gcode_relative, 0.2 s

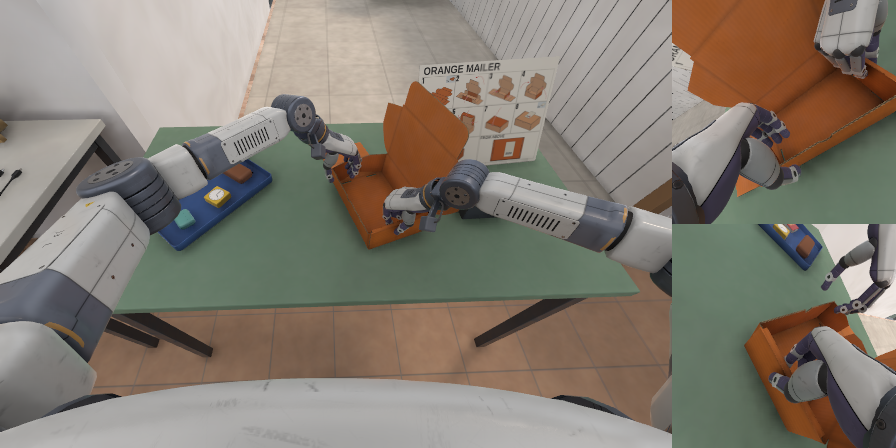R 514 -150 840, -3 -4 -100, 59 81 -5, 0, tips 22 39 123, 16 55 124, 6 45 63, -10 43 55, -22 42 51. L 648 -14 889, -1 0 -100, -36 93 0, 41, tips 15 -18 125, 21 -75 126, 4 -74 126, -12 -74 122, -28 -75 109. Base. Head 0 55. Camera 122 -1 1404, 58 0 -82, 0 -100 0

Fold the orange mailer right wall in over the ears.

T2 G91 G1 X1.1 Y-0.9 Z-25.3 A0.0 B0.0 C0.0 S37.6
T2 M100 (thumb) 0.0 -0.8 0.0
T2 M100 (index) 0.0 -1.6 0.0
T2 M100 (middle) 0.0 -1.0 0.0
T2 M100 (ring) 0.0 1.4 0.0
T2 M100 (little) 0.0 0.9 0.0
